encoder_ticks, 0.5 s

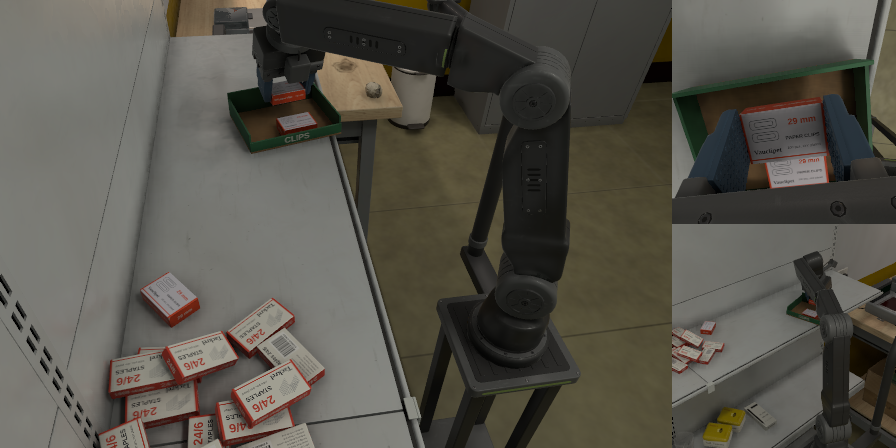R joints 28 8 80 -17 78 -131, 338 -291 58, 9 -37 -93, -97 -25 0, 55. Camera 390 489 474, -13 -72 -68, -99 16 2
2368,2135,2957,1860,2930,556,55

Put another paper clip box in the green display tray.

2367,2128,3016,1857,2881,571,45
